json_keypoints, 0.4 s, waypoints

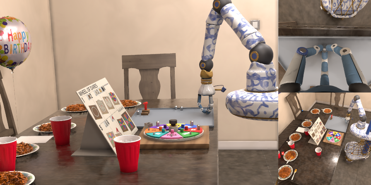R 322 -208 788, 1 0 -100, 50 87 0, 9, tips 0 -13 145, 11 6 146, -10 6 145. Base. Camera 304 2194 1292, 16 -97 -16, -99 -15 -5
{"arm": {"points": [321.0, -208.2, 908.0, 314.7, -220.5, 788.0, 328.9, -195.7, 788.1], "thumb": [0.0, -12.8, 145.4], "index": [10.5, 6.4, 145.5], "middle": [-10.0, 6.1, 145.3]}, "base": [0.0, 0.0, 0.000]}

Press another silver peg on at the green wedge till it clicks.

{"arm": {"points": [325.1, -202.7, 938.0, 319.1, -214.3, 817.9, 332.9, -190.5, 818.1], "thumb": [0.0, 5.3, 135.3], "index": [-12.6, -7.1, 128.8], "middle": [12.3, -7.2, 128.6]}, "base": [0.2, 0.0, 0.000]}
